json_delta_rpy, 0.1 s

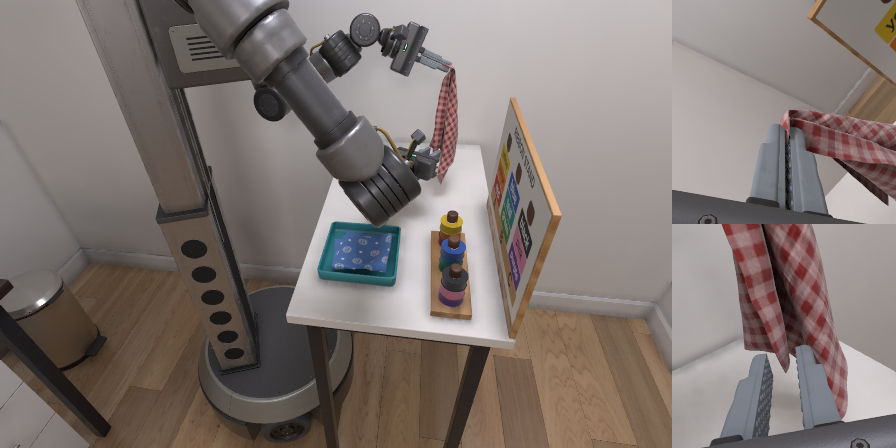R 519 -22 914, 75 63 -17, 64 -77 1, 19. L 551 26 1120, 86 -34 -39, -47 -18 -87, 2. Base. Camera 122 -893 1451, 11 77 -63, 98 -19 -6

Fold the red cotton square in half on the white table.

{"right": {"position": {"x": 3.7, "y": 2.8, "z": -0.5}}}
